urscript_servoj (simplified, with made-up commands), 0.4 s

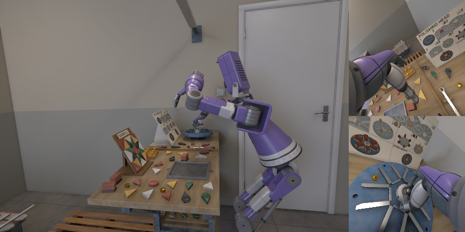R joints 95 98 -72 125 55 -67 68, 426 -442 85, -1 -1 -100, 85 -52 -1, 15, tips 17 26 107, 17 67 108, 7 44 68, -10 40 60. L joints 134 4 -62 92 66 -115 77, 479 -78 342, 0 0 -100, -100 0 0, 96, tips 15 12 123, 21 -106 124, 4 -106 125, -13 -107 122. Torso joints 390. Base. Camera 228 1347 480, 22 -96 -15, -98 -21 -5
right: servoj([1.6643, 1.7045, -1.2626, 2.1740, 0.9591, -1.1645, 1.1848])
right: rq_move(215)
right: set_thumb([0.017, 0.026, 0.107])
right: set_index([0.017, 0.067, 0.108])
right: set_middle([0.007, 0.044, 0.068])
right: set_ring([-0.010, 0.040, 0.060])
left: servoj([2.3411, 0.0710, -1.0783, 1.6025, 1.1579, -2.0097, 1.3410])
left: rq_move(0)
left: set_thumb([0.015, 0.012, 0.123])
left: set_index([0.021, -0.106, 0.124])
left: set_middle([0.004, -0.106, 0.125])
left: set_ring([-0.013, -0.107, 0.122])
set_torso([0.390])
set_base([0.000, 0.000, 0.0000])

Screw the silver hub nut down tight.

right: servoj([1.7153, 1.7719, -1.3372, 1.9629, 1.5726, -0.7860, 0.0328])
right: rq_move(218)
right: set_thumb([0.017, 0.027, 0.106])
right: set_middle([0.007, 0.043, 0.073])
right: set_ring([-0.010, 0.040, 0.066])
left: servoj([2.3368, 0.0717, -1.0812, 1.6051, 1.1565, -2.0075, 1.3424])
set_torso([0.392])
